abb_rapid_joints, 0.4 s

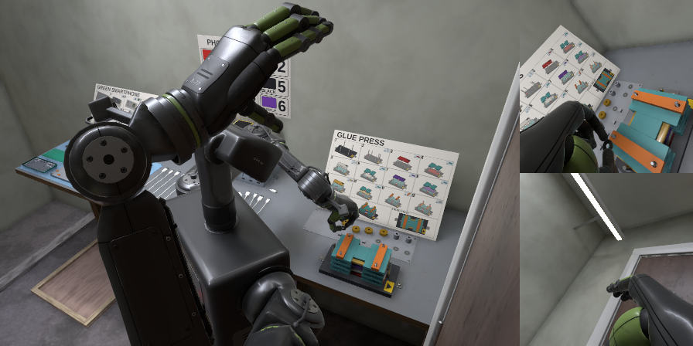R joints 51 140 51 91 -55 73 -140, 56 -200 770, 91 15 -39, 39 4 92, 96, tips 15 -12 123, 21 106 124, 4 106 125, -13 107 122, -28 104 102. L joints 90 36 -90 128 52 -92 93, 424 80 144, 1 0 -100, -100 -1 -1, 4, tips 17 -32 107, 18 -59 108, 6 -43 69, -10 -41 62, -21 -40 56. Torso joints 443. Base. Camera -173 -555 920, 38 74 -55, 87 -49 -4
T_ROB_R: MoveAbsJ [51.5,139.6,51.2,91.1,-55.2,73.5,-139.8], vmax, fine, tool0;
T_ROB_R: g_MoveTo 96.0;
T_ROB_R: Set_thumb [15.0,-12.0,123.1];
T_ROB_R: Set_index [21.1,105.7,124.2];
T_ROB_R: Set_middle [4.0,106.3,125.3];
T_ROB_R: Set_ring [-12.5,106.7,121.6];
T_ROB_R: Set_little [-28.1,104.4,102.2];
T_ROB_L: MoveAbsJ [89.6,35.7,-90.2,128.0,52.0,-91.6,92.6], vmax, fine, tool0;
T_ROB_L: g_MoveTo 4.2;
T_ROB_L: Set_thumb [17.4,-32.2,106.8];
T_ROB_L: Set_index [18.1,-59.4,108.2];
T_ROB_L: Set_middle [6.3,-43.5,68.7];
T_ROB_L: Set_ring [-9.7,-40.9,61.6];
T_ROB_L: Set_little [-20.8,-39.9,55.8];
Set_torso [443.4];
Set_base [0.0,0.0,0.0];

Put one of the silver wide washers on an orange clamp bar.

T_ROB_R: MoveAbsJ [51.4,139.8,51.3,90.9,-55.1,73.5,-139.9], vmax, fine, tool0;
T_ROB_R: Set_thumb [14.9,-12.0,123.1];
T_ROB_L: MoveAbsJ [85.4,27.2,-93.8,129.9,46.9,-96.6,102.3], vmax, fine, tool0;
T_ROB_L: g_MoveTo 1.0;
T_ROB_L: Set_thumb [17.8,-33.8,105.9];
T_ROB_L: Set_index [18.1,-57.2,107.2];
T_ROB_L: Set_ring [-9.8,-40.7,61.5];
T_ROB_L: Set_little [-20.4,-39.9,55.8];
